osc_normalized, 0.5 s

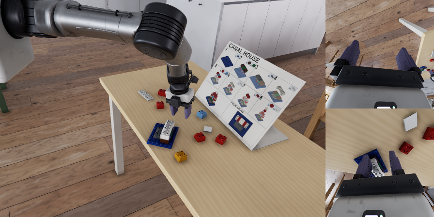R 134 -653 83, 6 -15 -99, -41 -90 11, 46. L 521 177 300, 7 -6 -100, 7 -100 7, 94. Base. Camera -675 -606 640, 83 3 -56, 6 -100 5

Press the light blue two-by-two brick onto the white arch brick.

[0.411, -0.349, -0.070, -0.247, -0.214, -0.418, 0.03, 0.000, 0.000, 0.000, 0.000, 0.000, 0.000, -1.00, 0.000, 0.000, 0.000]
